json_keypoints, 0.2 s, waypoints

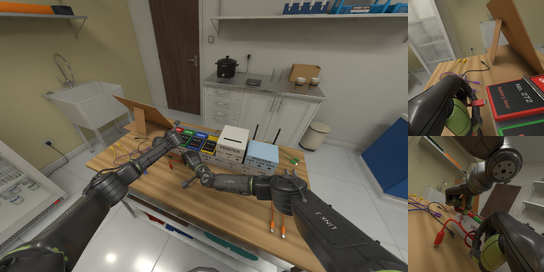R 600 152 54, 51 51 -69, 62 34 71, 0, tips 19 40 105, 20 49 106, 7 45 62, -10 43 56, -22 42 51. L 679 282 73, 46 4 -89, -13 -99 -11, 0, tips 16 -36 105, 18 -56 108, 6 -45 62, -10 -43 56, -22 -41 51. Base. Head 4 39. Camera 111 7 628, 77 5 -63, 7 -100 0
{"right": {"points": [538.6, 91.1, 137.7, 593.4, 148.9, 47.4, 605.8, 155.7, 61.5], "thumb": [18.7, 40.3, 105.2], "index": [19.7, 49.3, 106.1], "middle": [6.8, 44.8, 62.4], "ring": [-9.9, 43.0, 55.8], "little": [-21.6, 41.8, 50.5]}, "left": {"points": [623.7, 277.4, 179.9, 677.6, 272.1, 72.3, 680.1, 291.8, 74.5], "thumb": [16.3, -35.8, 104.8], "index": [18.5, -56.4, 108.4], "middle": [6.5, -44.7, 62.4], "ring": [-9.9, -42.5, 56.0], "little": [-21.6, -41.5, 51.2]}, "base": [0.0, 0.0, 0.000], "head": [0.067, 0.680]}

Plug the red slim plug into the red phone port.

{"right": {"points": [538.4, 91.1, 137.5, 593.5, 148.8, 47.3, 605.8, 155.7, 61.4], "thumb": [20.9, 59.3, 92.0], "index": [23.7, 31.3, 92.9], "ring": [-10.0, 43.2, 55.6], "little": [-21.3, 41.5, 50.7]}, "left": {"points": [626.3, 277.4, 180.1, 680.1, 272.0, 72.5, 682.7, 291.7, 74.6], "thumb": [19.6, -54.3, 93.8], "index": [23.1, -36.2, 94.4], "middle": [6.5, -44.7, 62.3], "ring": [-10.0, -42.7, 55.7], "little": [-21.0, -40.6, 51.9]}}
